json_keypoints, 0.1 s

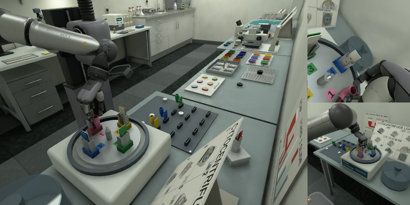R 434 -324 176, -1 -2 -100, 6 -100 2, 13, tips 13 21 105, 13 55 106, 5 37 54, -8 36 49. Base. Camera 855 -568 489, -52 67 -52, 81 59 -5
{"arm": {"points": [435.2, -321.6, 296.4, 432.5, -308.0, 176.1, 434.6, -340.5, 176.8], "thumb": [13.0, 20.7, 104.9], "index": [13.2, 54.9, 105.8], "middle": [5.2, 36.9, 54.4], "ring": [-8.5, 35.8, 48.6]}, "base": [0.0, 0.0, 0.000]}

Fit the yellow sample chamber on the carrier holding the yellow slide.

{"arm": {"points": [443.2, -283.4, 320.6, 441.8, -263.7, 200.2, 444.4, -307.1, 201.0], "thumb": [13.1, 13.9, 104.8], "index": [13.2, 63.8, 105.7], "middle": [5.2, 36.9, 59.0], "ring": [-8.5, 34.9, 52.1]}, "base": [0.0, 0.1, 0.000]}
